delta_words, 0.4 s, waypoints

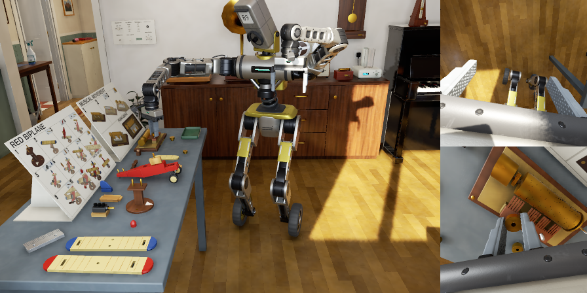R -329 550 1581, 0 100 0, -70 0 71, 23. L 257 308 1363, 0 100 0, -93 0 37, 110. Base. Camera 612, -1 37 93, 100 3 0

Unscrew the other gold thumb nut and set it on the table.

R right 1 tipaway 1 ccw 56 close 11 L right 0 B500500500
